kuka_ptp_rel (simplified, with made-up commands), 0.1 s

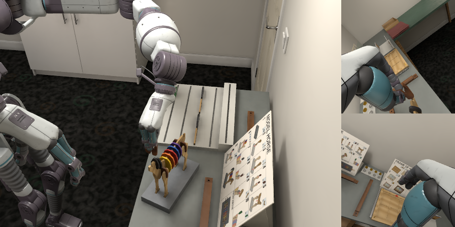R joints 79 78 -41 110 78 -86 28, 600 -479 533, 0 0 -100, 100 0 0, 119, tips 21 -14 152, 30 130 154, 6 130 155. L joints 98 21 -93 80 116 -51 -39, 708 -145 309, -1 -10 -99, -3 99 -10, 0, tips 21 -47 152, 25 -68 154, 9 -55 78. Torso joints 561. Base. Camera 1032 -919 1152, -24 72 -65, 95 30 -2

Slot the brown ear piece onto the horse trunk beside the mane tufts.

R: PTP_REL {A1 0.04, A2 -0.07, A3 -0.01, A4 0.04, A5 -0.06, A6 -0.08, A7 0.07}
L: PTP_REL {A1 -0.69, A2 -0.16, A3 -0.10, A4 -0.32, A5 -0.27, A6 0.37, A7 -0.41}
